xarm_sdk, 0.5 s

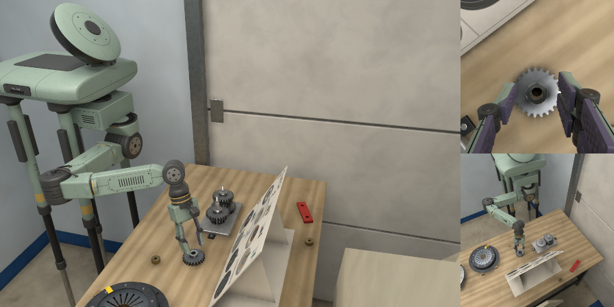R 637 -257 67, 28 -17 -95, -53 -85 0, 46. Base. Camera 1111 -1110 925, -32 82 -48, 93 36 -2
arm.set_servo_cartesian([637.3, -256.8, 66.6, -179.8, -19.0, -32.0])
arm.set_gripper_position(323)
base.move(0.0, 0.0, 0.0)

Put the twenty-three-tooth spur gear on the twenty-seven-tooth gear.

arm.set_servo_cartesian([637.2, -255.8, 42.7, -180.4, -19.1, -31.8])
arm.set_gripper_position(251)
base.move(0.1, 0.0, 0.0)
